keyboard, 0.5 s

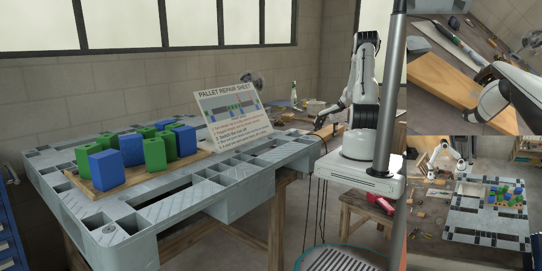R 754 516 1679, 0 100 1, -68 -1 73, 83, tips 21 12 177, 30 115 178, 6 116 178, -17 116 173, -39 126 155. Base. Camera 1396, -2 28 96, 100 6 0

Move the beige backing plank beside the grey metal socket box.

> f14 x15
